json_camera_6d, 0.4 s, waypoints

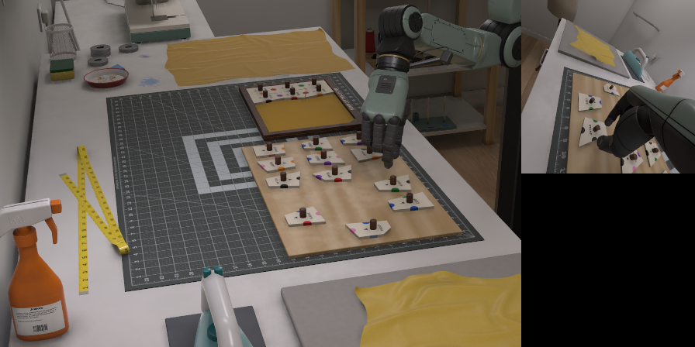R 257 -36 1712, 5 90 44, -39 42 -82, 12, tips 20 34 149, 21 78 150, 8 52 90, -13 48 79. Base. Camera 795, -5 -90 -44
{"arm": {"position": [0.257, -0.036, 1.712], "rotation": [0.919, 0.136, -0.371, -0.393, 0.424, -0.816], "gripper": 0.012, "thumb": [0.020, 0.034, 0.149], "index": [0.021, 0.078, 0.150], "middle": [0.008, 0.052, 0.090], "ring": [-0.013, 0.048, 0.079]}, "base": [0.000, 0.000, 0.000]}

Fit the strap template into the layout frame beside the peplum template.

{"arm": {"position": [0.259, -0.020, 1.702], "rotation": [0.922, 0.134, -0.364, -0.385, 0.417, -0.823], "gripper": 0.012, "thumb": [0.020, 0.034, 0.149], "index": [0.020, 0.077, 0.150], "middle": [0.008, 0.052, 0.090], "ring": [-0.013, 0.048, 0.080]}, "base": [0.000, 0.000, 0.000]}
